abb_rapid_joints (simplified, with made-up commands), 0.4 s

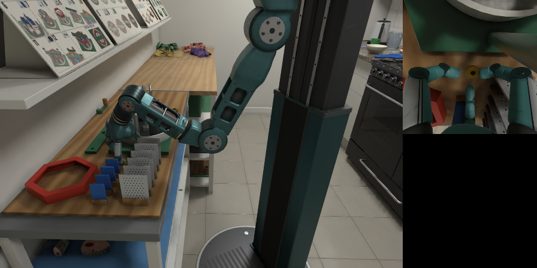R joints 22 17 108 -19 -90 -155, 460 -196 27, -1 1 -100, -59 81 1, 37, tips 0 -27 136, 23 13 136, -23 13 136. Torso joints 637. Base. Camera 525 600 527, -35 -81 -47, -92 40 0
MoveAbsJ [22.4,17.2,108.3,-19.3,-90.4,-155.0], v10, fine, tool0;
g_MoveTo 37.3;
Set_thumb [0.0,-27.5,136.3];
Set_index [23.1,13.3,136.3];
Set_middle [-23.2,13.4,136.4];
Set_torso [636.7];
Set_base [0.0,0.0,0.0];

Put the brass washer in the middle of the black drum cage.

MoveAbsJ [22.1,16.0,108.0,-20.5,-89.0,-153.1], v20, fine, tool0;
g_MoveTo 38.1;
Set_thumb [0.0,-27.9,136.1];
Set_index [23.5,13.2,136.4];
Set_middle [-23.3,13.6,136.6];
